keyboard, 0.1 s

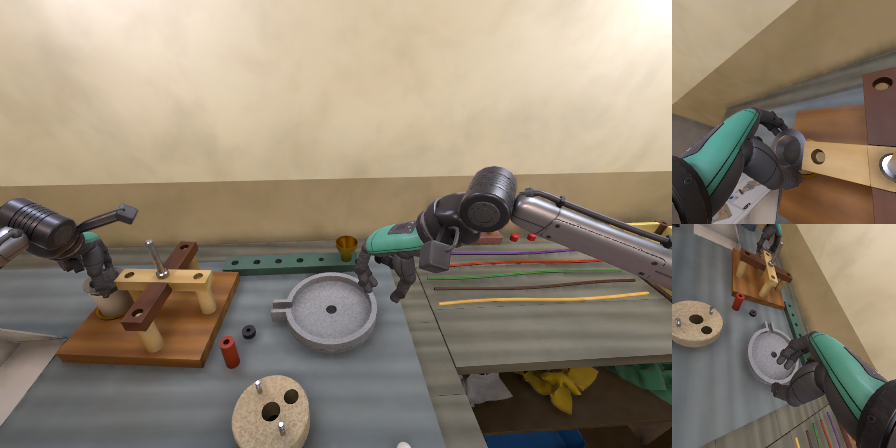R 77 359 343, 0 100 0, -81 0 59, 28, tips 15 25 125, 24 68 125, 6 68 125, -10 40 66, -22 40 59. L -463 433 441, -2 100 -1, 55 0 -83, 68, tips 15 -5 124, 24 -89 126, 6 -88 125, -10 -41 60, -22 -41 54. Base. Head -4 29. Camera 552, 0 56 83, 100 -1 0

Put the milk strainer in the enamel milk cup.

L> f3 x15
